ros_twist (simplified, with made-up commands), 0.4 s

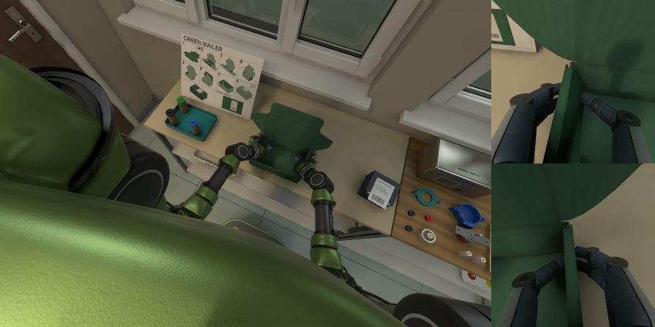R 560 -64 26, 70 -1 -71, 0 -100 2, 4, tips 0 -12 143, 12 9 145, -12 9 145. L 553 166 39, 73 14 -67, 11 -99 -9, 17, tips 0 18 143, 12 -16 145, -12 -16 145. Base. Camera 84 25 909, 35 17 -92, 43 -90 0

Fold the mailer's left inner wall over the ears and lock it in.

right_twist: {linear: {x: 0.000, y: 0.000, z: 0.000}, angular: {x: 0.00, y: 0.00, z: 0.00}}
right_gripper: {position: 0.000}
right_thumb: {thumb_x: 0.000, thumb_y: 0.000, thumb_z: 0.000}
right_index: {index_x: 0.000, index_y: 0.000, index_z: 0.000}
right_middle: {middle_x: 0.000, middle_y: 0.000, middle_z: 0.000}
left_twist: {linear: {x: -0.001, y: 0.013, z: -0.003}, angular: {x: -0.40, y: 0.01, z: -0.44}}
left_gripper: {position: 0.000}
left_thumb: {thumb_x: 0.000, thumb_y: -0.012, thumb_z: -0.006}
left_index: {index_x: 0.000, index_y: 0.008, index_z: -0.004}
left_middle: {middle_x: 0.000, middle_y: 0.006, middle_z: -0.003}
cmd_vel: {linear: {x: 0.000, y: 0.000}, angular: {z: 0.000}}
